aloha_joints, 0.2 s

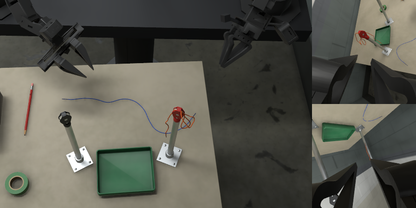R joints 36 7 119 -44 -23 44, 450 -115 208, 57 76 -32, -76 63 14, 27. L joints 27 0 85 8 44 100, 513 219 360, 65 -44 -62, -68 4 -74, 27. Camera 1031 22 1178, -45 4 -89, 1 100 4
[0.467, 0.002, 1.480, 0.143, 0.768, 1.743, 0.41, 0.633, 0.129, 2.077, -0.764, -0.404, 0.772, 0.41]

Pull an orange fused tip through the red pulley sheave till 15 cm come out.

[0.466, 0.000, 1.482, 0.143, 0.768, 1.742, 0.41, 0.633, 0.124, 2.084, -0.750, -0.404, 0.761, 0.41]
